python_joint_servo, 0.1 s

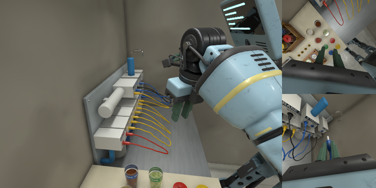R joints 136 71 -80 138 43 -114 13, 450 -412 502, 73 -60 -32, 0 -47 88, 13. L joints 127 56 -64 105 108 -108 1, 450 273 458, 15 -20 -97, -82 -57 -1, 26. Torso joints 430. Base. Camera 496 688 693, 15 -91 -38, -99 -15 -3
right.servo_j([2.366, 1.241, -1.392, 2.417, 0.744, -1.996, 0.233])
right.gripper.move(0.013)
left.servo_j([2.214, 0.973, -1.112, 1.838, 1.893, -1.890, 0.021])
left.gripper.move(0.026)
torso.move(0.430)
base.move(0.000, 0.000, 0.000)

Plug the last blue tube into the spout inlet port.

right.gripper.move(0.000)
